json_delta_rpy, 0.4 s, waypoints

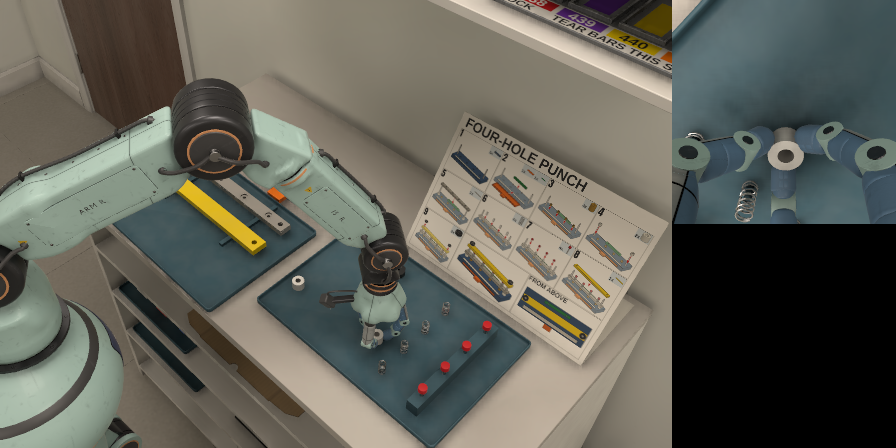R 461 -330 23, 0 0 -100, 93 36 0, 18, tips 0 -16 146, 15 8 146, -15 8 146. Base. Camera -131 -816 1125, 49 48 -73, 70 -71 0

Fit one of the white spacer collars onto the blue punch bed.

{"arm": {"position": {"x": 14.4, "y": 43.1, "z": 31.0}, "rotation": {"roll": -0.1, "pitch": -0.1, "yaw": -1.5}, "grip": 0.02, "thumb": {"thumb_x": 0.0, "thumb_y": 8.3, "thumb_z": -4.1}, "index": {"index_x": -10.9, "index_y": -6.1, "index_z": -5.9}, "middle": {"middle_x": 11.1, "middle_y": -6.0, "middle_z": -5.8}}}
